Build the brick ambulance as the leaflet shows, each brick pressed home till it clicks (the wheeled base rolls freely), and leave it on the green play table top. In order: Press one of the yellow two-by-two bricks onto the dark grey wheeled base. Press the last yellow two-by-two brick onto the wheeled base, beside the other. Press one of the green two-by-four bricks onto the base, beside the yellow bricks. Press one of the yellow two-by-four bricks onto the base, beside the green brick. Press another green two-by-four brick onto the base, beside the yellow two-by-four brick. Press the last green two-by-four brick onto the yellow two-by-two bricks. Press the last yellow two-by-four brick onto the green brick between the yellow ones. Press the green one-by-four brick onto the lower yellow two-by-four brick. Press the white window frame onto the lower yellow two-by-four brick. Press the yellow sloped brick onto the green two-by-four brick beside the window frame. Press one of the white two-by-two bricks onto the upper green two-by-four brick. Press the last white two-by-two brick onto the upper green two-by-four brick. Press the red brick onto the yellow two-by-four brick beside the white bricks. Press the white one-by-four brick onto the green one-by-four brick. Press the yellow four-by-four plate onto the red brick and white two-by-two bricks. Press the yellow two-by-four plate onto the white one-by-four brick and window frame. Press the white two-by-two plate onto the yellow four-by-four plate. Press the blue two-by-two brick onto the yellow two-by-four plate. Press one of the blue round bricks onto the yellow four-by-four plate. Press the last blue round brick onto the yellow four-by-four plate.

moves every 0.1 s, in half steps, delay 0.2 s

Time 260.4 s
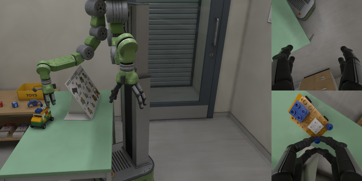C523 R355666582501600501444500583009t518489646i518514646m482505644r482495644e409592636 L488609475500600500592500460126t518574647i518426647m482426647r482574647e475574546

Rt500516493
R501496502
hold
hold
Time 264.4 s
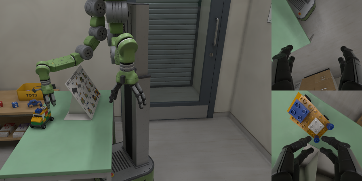C523 R355666582502600502444499583026t519478646i518521646m482518646r482482646e408591634 L488609475500600500592500460126t518574647i518426647m482426647r482574647e475574546

R540440515t500491500r500489500
R557440521
R558450523m500503500
R547464518
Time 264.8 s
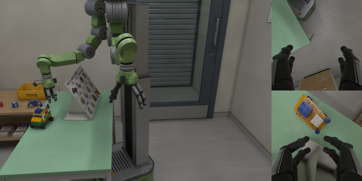C523 R359655583502600502444499583041t519471647i518529647m482528646r482472646e412590638 L488609475500600500592500460126t518574647i518426647m482426647r482574647e475574546

R530480511
R512492506
hold
hold
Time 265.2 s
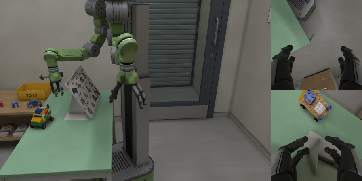C523 R369647587502600502444499583046t518469647i518531646m482531646r482469646e418589643 L488609475500600500592500460126t518574647i518426647m482426647r482574647e475574546

R501500502
hold
hold
hold
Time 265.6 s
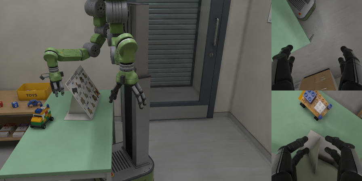C523 R369647587502600502444499583046t518469647i518531646m482531646r482469646e418589643 L488609475500600500592500460126t518574647i518426647m482426647r482574647e475574546

hold
hold
hold
hold
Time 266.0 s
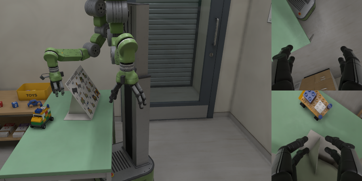C523 R369647587502600502444499583046t518469647i518531646m482531646r482469646e418589643 L488609475500600500592500460126t518574647i518426647m482426647r482574647e475574546

hold
hold
hold
hold
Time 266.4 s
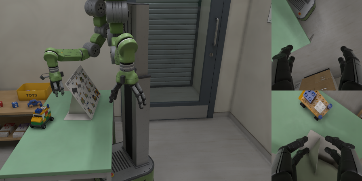C523 R369647587502600502444499583046t518469647i518531646m482531646r482469646e418589643 L488609475500600500592500460126t518574647i518426647m482426647r482574647e475574546

done
